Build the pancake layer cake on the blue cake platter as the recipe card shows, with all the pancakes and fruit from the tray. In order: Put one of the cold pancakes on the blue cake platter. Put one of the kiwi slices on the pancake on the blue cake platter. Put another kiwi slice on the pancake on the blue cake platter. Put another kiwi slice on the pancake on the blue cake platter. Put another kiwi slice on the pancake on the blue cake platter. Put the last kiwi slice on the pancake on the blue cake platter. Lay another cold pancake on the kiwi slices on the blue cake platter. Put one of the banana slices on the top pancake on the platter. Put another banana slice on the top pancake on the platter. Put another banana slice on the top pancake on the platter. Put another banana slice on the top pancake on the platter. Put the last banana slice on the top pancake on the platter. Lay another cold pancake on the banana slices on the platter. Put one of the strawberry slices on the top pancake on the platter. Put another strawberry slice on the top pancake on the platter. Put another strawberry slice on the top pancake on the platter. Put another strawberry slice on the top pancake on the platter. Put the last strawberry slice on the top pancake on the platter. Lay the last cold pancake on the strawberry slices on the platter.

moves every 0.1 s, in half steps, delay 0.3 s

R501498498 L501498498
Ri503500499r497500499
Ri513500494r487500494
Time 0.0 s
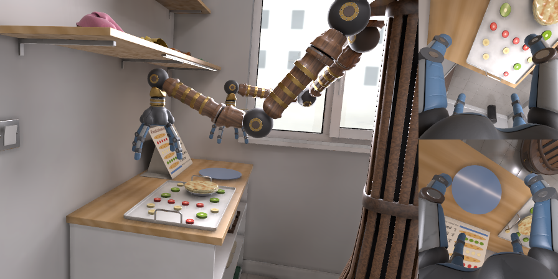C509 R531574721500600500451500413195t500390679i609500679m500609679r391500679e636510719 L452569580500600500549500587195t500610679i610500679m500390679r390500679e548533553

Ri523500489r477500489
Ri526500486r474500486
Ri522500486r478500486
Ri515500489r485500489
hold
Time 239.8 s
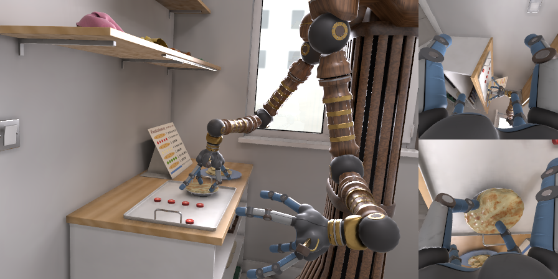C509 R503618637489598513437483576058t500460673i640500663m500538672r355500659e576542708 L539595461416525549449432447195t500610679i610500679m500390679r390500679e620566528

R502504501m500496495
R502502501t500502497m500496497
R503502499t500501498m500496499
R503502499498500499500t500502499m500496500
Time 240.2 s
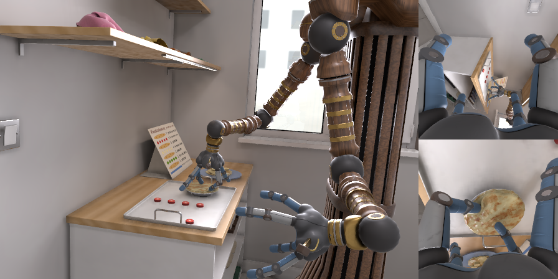C509 R503619637489598513437483576051t500464666i640500662m500535666r359500662e576542708 L539595461416525549449432447195t500610679i610500679m500390679r390500679e620566528

R504502498497500498500t500505500m500495500
R504502498497500498500t500503500m500495500
R504502498497500498500t500505500m500494500
R504502498497500498500t500500499m500496499
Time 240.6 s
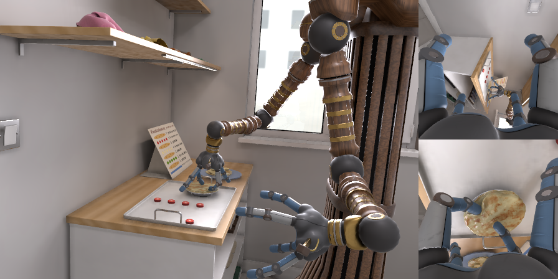C509 R503620637490599513437484576044t500467663i640500662m500530663r359500662e577543708 L539595461416525549449433447195t500610679i610500679m500390679r390500679e620566528

R505500499t500502498i504500497m500493497r496500497
R505500499498500499500t500503500i506500495m500497500r495500495
R505500496t500505500m500497500r495500495
R504500498498500499500t500504501m500499501
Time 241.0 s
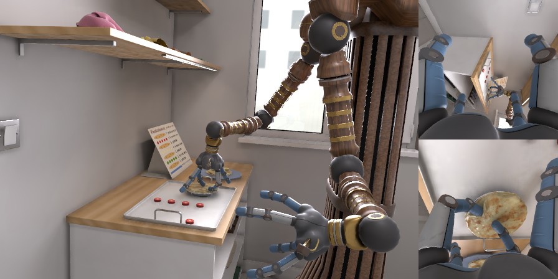C509 R504621636491599510436486576034t500471663i640500662m500525663r359500662e577543708 L539595461416525549449433447195t500610679i610500679m500390679r390500679e620566528

Rt500505500
Rt500501499m500498499r499500500
Rt500503498i498500502m500494497r503500503
Rt500501500i500500499m500499500r500500501
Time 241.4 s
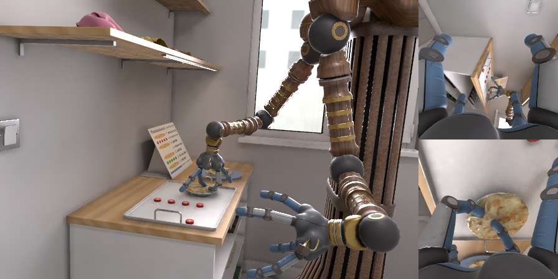C509 R504621635492599509436488576026t500476663i646500658m500521663r355500658e578543707 L539595461416525549449433447195t500610679i610500679m500390679r390500679e620566528

R503500499t500502500i498500502m500498499r504500504
R505500496498500499500t500503501i501500499m500500502r499500499
R507500495498500496500t500504501i503500497m500497502
R507498495496500495500t500504501m500497501
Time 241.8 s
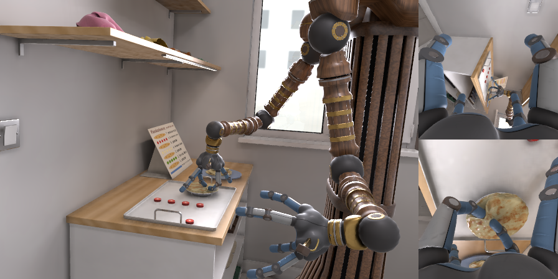C509 R504621635492599509436488576020t500479662i644500660m500518661r355500658e578543707 L539595461416525549449432447195t500610679i610500679m500390679r390500679e620566528

R506498494t500505500m500495500
R505500496498500499500t500505500m500496500
R505500499498500499500t500505500m500495500
R505498499497500498500t500505500m500495500
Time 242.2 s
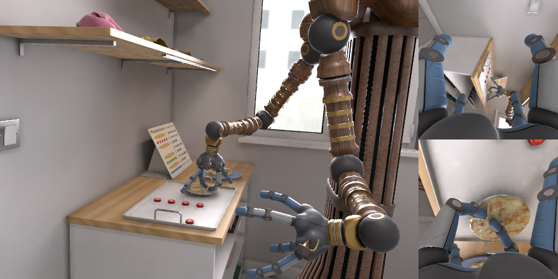C509 R505621634494600507436491576013t500483663i642500661m500516663r357500660e578544707 L539595461416525549449433447195t500610679i610500679m500390679r390500679e620566528

R504498498t500505500m500494500
Rt500505500m500494500
R504496498502500501500t500505500m500493501
R509488492t500502498m500496497
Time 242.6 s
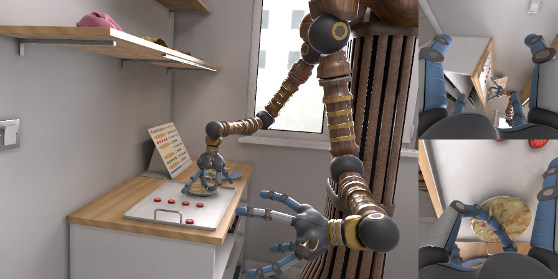C509 R506621633496600505436493576001t500489663i642500661m500510663r357500660e579544707 L539595461416525549449433447195t500610679i610500679m500390679r390500679e620566528

R517482482504500505500t500506496i502500498m500492494r499500499
R524482474506500506500t500507494i498500501m500491493r503500502e494500494
R530488468508500507500t500506496i496500503r505500504
R533500466509500508500i497500502r504500503
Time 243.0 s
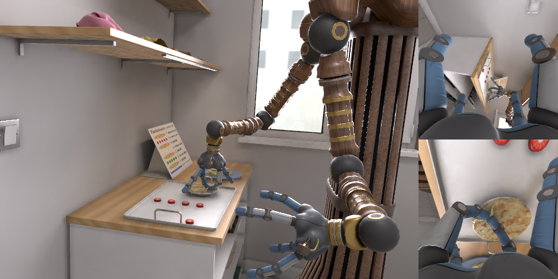C509 R507620632495600506436492576000t500490665i642500661m500509666r357500660e578544706 L539595461416525549449433447195t500610679i610500679m500390679r390500679e620566528

R534508464511500509500i499500500r501500501
R531514467513500510500
R520512477511500509500t500505496i503500498m500492495r496500497
R509508492508500507500t500502497i504500497m500496496r495500496
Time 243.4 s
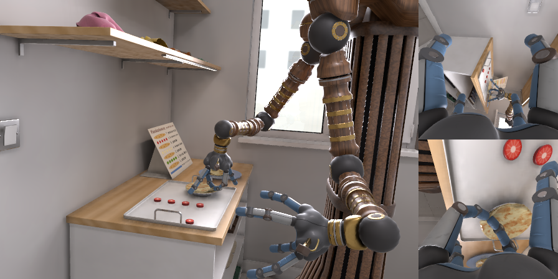C509 R513618625489599513437483576000t500490665i633500668m500509666r366500667e578545704 L539595461416525549449433447195t500610679i610500679m500390679r390500679e620566528

R502502501508500507500t500499497i513500490m500501496r495500496
R500500504508500507500t500495498i508500493m500506497r495500496
R499498506506500506500t500498499i508500493m500503498r495500496
R499496506506500506500t500494500i506500494m500508500r495500496
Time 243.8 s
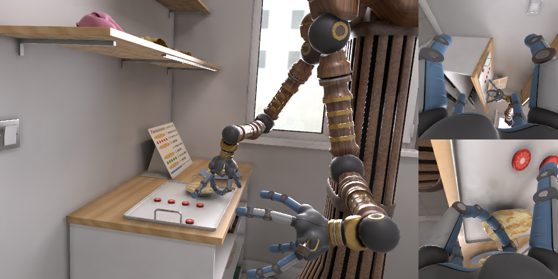C509 R516621621483597520438474574000t500490665i634500668m500509666r363500665e577548699 L539595461416525549449433447195t500610679i610500679m500390679r390500679e620566528

R496496507506500506500t500496500m500504500r495500495
R496498507506500506500t500493500m500508500
R495500509506500506500t500497500m500504500r496500496
R495498509t500494500m500507500r497500497
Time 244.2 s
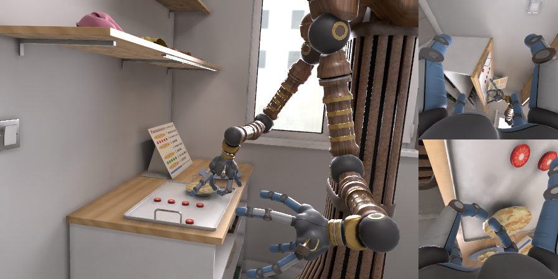C509 R515620622479595525439467573011t500485663i644500659m500515663r358500661e575548698 L539595461416525549449433447195t500610679i610500679m500390679r390500679e620566528

R498498508503500502500t500496500m500504500r497500497
R498498508505500503500t500493500m500507500e489494503
R496498507t500496500m500504500r497500497
R495498509502500504500t500494500m500506500r497500497
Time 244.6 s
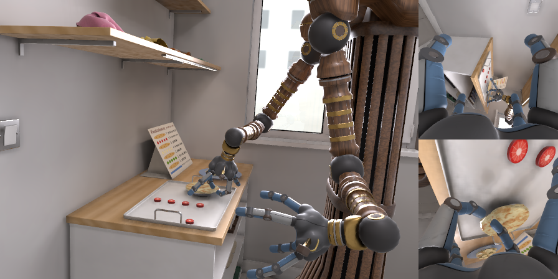C509 R514620624476593528441463571024t500478663i646500657m500522662r358500661e574547698 L539595461416525549449433447195t500610679i610500679m500390679r390500679e620566528

R495498509502500504500r497500497
R498498508t500494500m500506501r497500497
R498498508502500501500r497500497
R496496507503500502500t500495503m500506504
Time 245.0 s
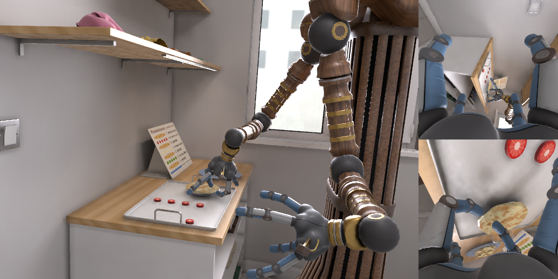C509 R512620626474592531441460570037t500472663i646500657m500528662r361500663e573546698 L539595461416525549449433447195t500610679i610500679m500390679r390500679e620566528

R497496505t500498501m500504502r495500496
R499496506t500495506m500507507r494500495
R499496506t500494507
Rt500496505r495500496
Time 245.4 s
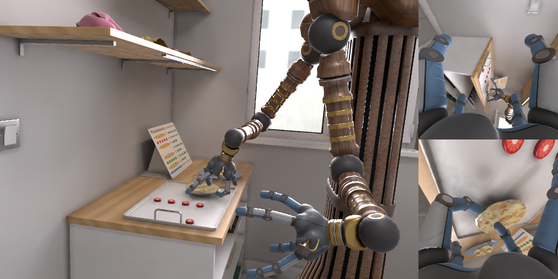C509 R511619627473591533442458570048t500466665i646500657m500534665r363500665e572546699 L539595461416525549449433447195t500610679i610500679m500390679r390500679e620566528

R502500501t500497503r495500496
Rt500500499r495500496
Rt500501499r497500497
Rt500502498
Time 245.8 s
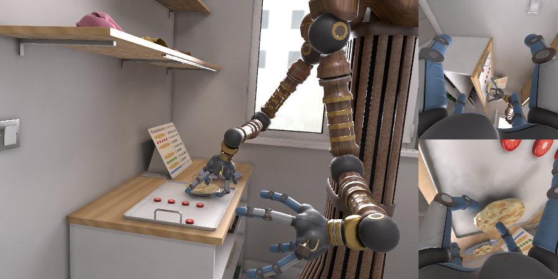C509 R511619628473591533442458570060t500461671i646500657m500540671r358500661e572546699 L539595461416525549449433447195t500610679i610500679m500390679r390500679e620566528

Rt500499500
R504500505499494502500t500499501
R509502508500486500500
R509506512500482500500
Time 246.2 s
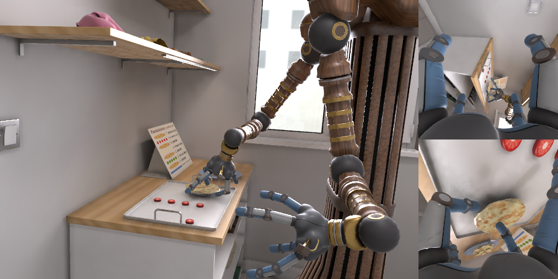C509 R511619628473591533442458569059t500461670i646500657m500540671r355500658e572546699 L539595461416525549449433447195t500610679i610500679m500390679r390500679e620566528

R507508516500480500500
R503508515498484499500
R494506515
R490504513500498500500
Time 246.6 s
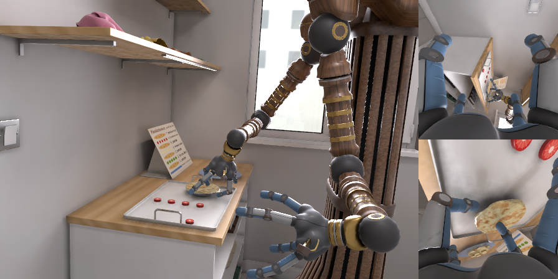C509 R512620629470590530435457563060t500460671i646500657m500540671r354500658e572543703 L539595461416525549449433447195t500610679i610500679m500390679r390500679e620566528

R488500514e493490508
R490498510t500501499m500499499e493492508
R494494506497500498500e497496505
R501494503496500495500t500503497e501498505
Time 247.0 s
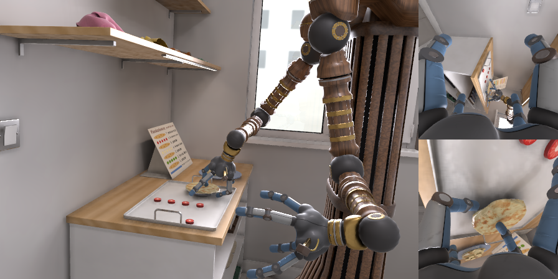C509 R510622632468591528431458559060t500460671i646500657m500540671r354500658e572541707 L539595461416525549449432447195t500610679i610500679m500390679r390500679e620566528

R502496501494500494500t500504498i499500502m500495498r503500502e503496506
R502496501492500493500t500501499i500500501m500498497r499500500
R502496501494500494500t500502496m500498497r499500499
R499496502494500494500t500501500i498500502m500498499r499500500
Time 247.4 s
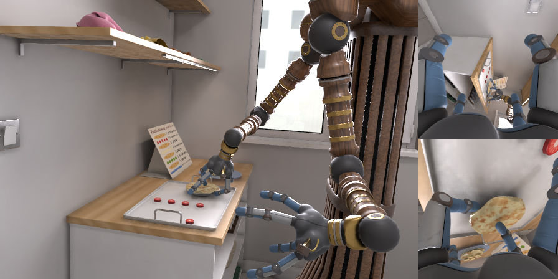C509 R509621633470592526430461560057t500462669i646500657m500539670r354500658e572539709 L539595461416525549449432447195t500610679i610500679m500390679r390500679e620566528

R499496502495500493500t500499500i500499500m500499498r499500500
R498494503495500493500t500503497i501500499m500496496
R497492505492500493500t500504495i501500499
R496494507491502492500m500497497
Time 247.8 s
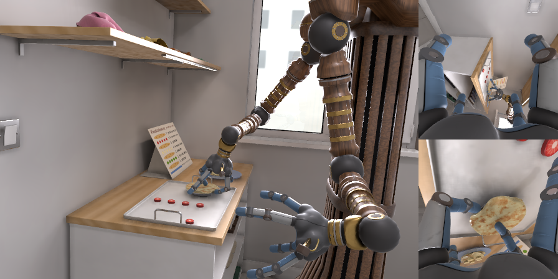C509 R509621633475594522429467562051t500465667i645500658m500536667r354500657e572539710 L539595461416525549449433447195t500610679i610500679m500390679r390500679e620566528

R496496507492500491500m500497499
R497500505493500492500t500501500m500494500
R497502505495500493500t500502500m500495500
R497502505494500494500t500507500m500495500
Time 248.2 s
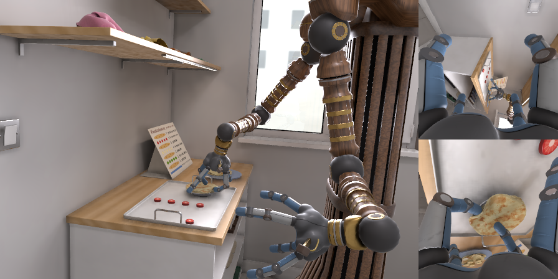C509 R508620634481597516427475564044t500468663i645500659m500532663r356500659e573538711 L539595461416525549449432447195t500610679i610500679m500390679r390500679e620566528

R498502503494500494500t500499499i501500499m500498498
R499502502496500495500t500502498i499500501m500493497r501500501
R501500503496500495500t500505500i502500498m500496500r498500498
R501500503496500495500t500504501m500497501
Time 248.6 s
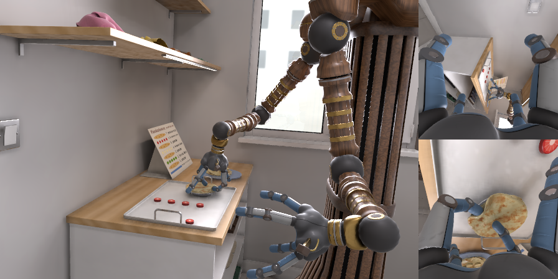C509 R507620635486598512426482564035t500472663i644500659m500526663r356500659e574538712 L539595461416525549449433447195t500610679i610500679m500390679r390500679e620566528

R501502503496500495500t500504501m500498502
Rt500499500i502500498m500500501
Rt500503499i501500499m500497498r499500499
R503498499t500502500i502500498m500499500r497500497
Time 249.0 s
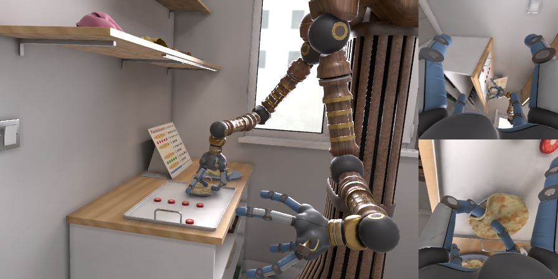C509 R507621635490599509425487565028t500475663i644500660m500522662r356500660e574538713 L539595461416525549449432447195t500610679i610500679m500390679r390500679e620566528

Rt500501499m500498499r497500497
Rt500502499i501500499m500496498r499500499
R502500501498500499500t500504500i503500497m500498500r497500497
R503500499496500495500t500501500i503500497m500499500r497500497
R503500499494500494500t500500501i504500496m500500502r496500496
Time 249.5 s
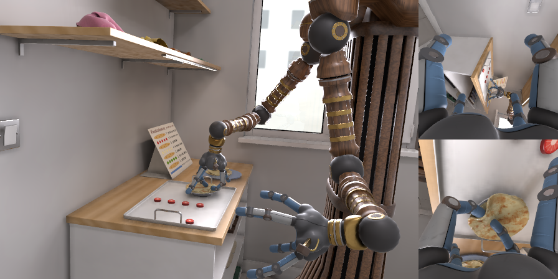C509 R507621635491599508425487565023t500477662i643500661m500520662r357500661e574538713 L539595461416525549449432447195t500610679i610500679m500390679r390500679e620566528

R503500499496500495500t500504501m500498501
R504500500498500496500t500504501m500496501
R505500499t500505500m500495500
R504500498498500499500t500505500m500495500
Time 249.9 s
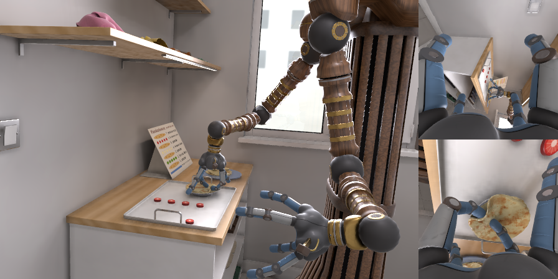C509 R507621635494600505425492565020t500479662i641500662m500518663r359500662e575538713 L539595461416525549449432447195t500610679i610500679m500390679r390500679e620566528

R506498497t500505500m500495500
R505498499498500499500t500505500m500495500e496496502
Rt500505500m500494500
Rt500505500m500494500
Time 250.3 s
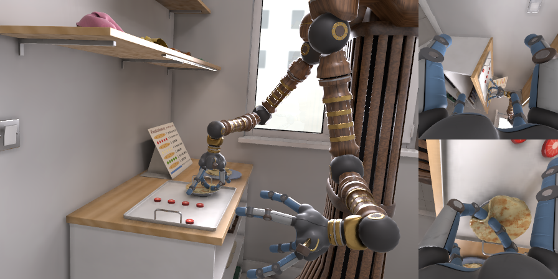C509 R508621634495600504425494565008t500485663i641500662m500513663r359500662e575538713 L539595461416525549449432447195t500610679i610500679m500390679r390500679e620566528

Rt500505500m500493501
Rt500502498m500497498
Rt500505496i503500497m500493495r497500497
Rt500507495i499500500m500491494r501500500
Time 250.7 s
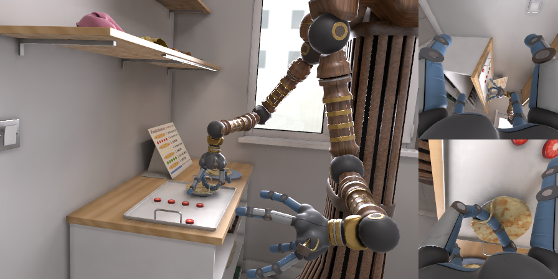C509 R508621634496600503424494565000t500489665i641500662m500509665r359500662e574538713 L539595461416525549449432447195t500610679i610500679m500390679r390500679e620566528

Ri498500502r502500502
R503496499i498500502r502500502
R503492499502500501500t500506495i499500500r501500500
R502482501i499500501r501500501
R499474502500500500500i498500501r502500501
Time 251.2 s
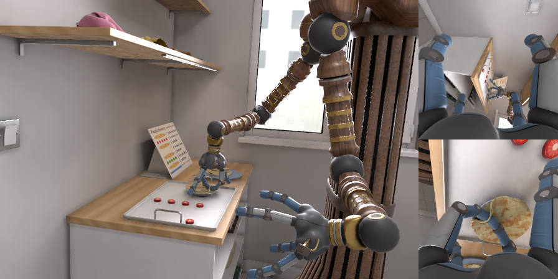C509 R508621634496600503424494565000t500489666i637500665m500509666r363500665e574538713 L539595461416525549449432447195t500610679i610500679m500390679r390500679e620566528

R497462505497500498500i495500503r505500503
R495452509498500496500i497500502m500492494r503500502
R490438510498500496500i495500503r505500503e485480514
R486428513498500496500i495500503r505500503e479474516
